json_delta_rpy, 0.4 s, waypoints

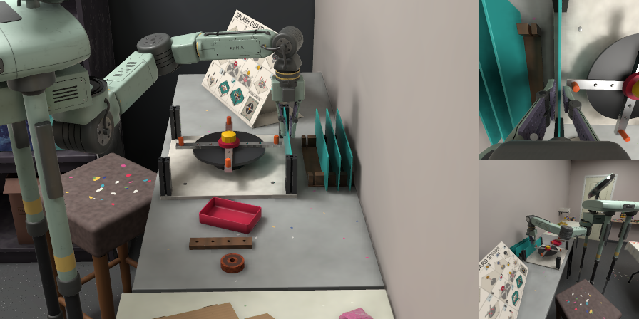R 773 -39 101, 1 -2 -100, -87 50 -2, 12. Base. Camera -167 -1439 908, 43 77 -47, 87 -50 -2

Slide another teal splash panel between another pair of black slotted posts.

{"arm": {"position": {"x": 42.2, "y": -26.9, "z": 50.7}, "rotation": {"roll": 0.3, "pitch": 0.3, "yaw": 0.0}, "grip": 0.12}, "base": {"forward": -0.2, "left": 0.1, "turn_left": 0.0}}
